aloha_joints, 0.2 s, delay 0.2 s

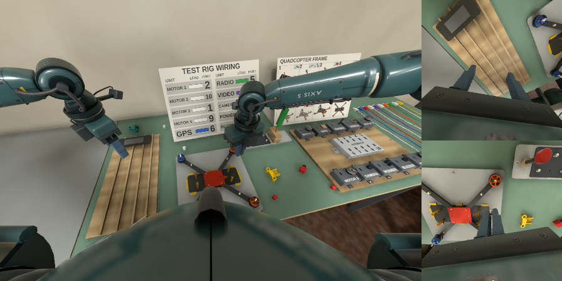R joints 106 30 -114 110 -82 71 -130, 406 -98 90, 0 0 -100, 45 -89 0, 5. L joints 117 68 -115 122 -82 85 16, 376 286 149, 1 0 -100, -58 -81 0, 68. Torso joints 372. Base. Head 0 48. Camera 108 0 478, 67 0 -74, 0 -100 0
[2.040, 1.180, -2.005, 2.129, -1.427, 1.478, 0.283, 0.62, 1.854, 0.522, -1.995, 1.927, -1.429, 1.232, -2.277, 0.05, 0.372, 0.000, 0.000, 0.000, 0.001, 0.837]

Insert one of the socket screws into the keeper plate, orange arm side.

[2.041, 1.180, -2.004, 2.129, -1.426, 1.479, 0.283, 0.62, 1.812, 0.378, -1.947, 2.020, -1.481, 1.219, -2.768, 0.00, 0.371, 0.000, 0.000, 0.000, 0.001, 0.836]
